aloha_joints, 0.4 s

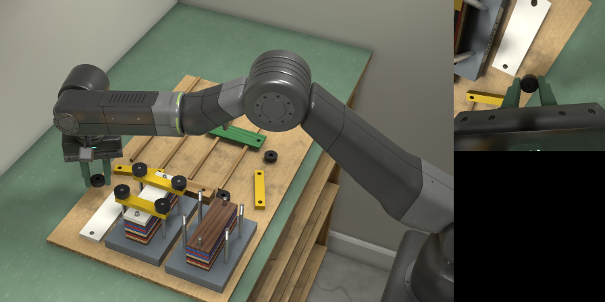R joints -14 64 34 0 82 -109, 768 116 54, 0 0 -100, 83 55 0, 28. Torso joints 412. Base. Camera 153 911 1008, 29 -69 -66, -91 -41 3
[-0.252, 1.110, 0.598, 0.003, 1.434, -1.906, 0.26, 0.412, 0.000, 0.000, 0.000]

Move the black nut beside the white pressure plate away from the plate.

[-0.199, 1.114, 0.640, -0.001, 1.386, -1.390, 0.15, 0.412, 0.000, 0.000, 0.001]
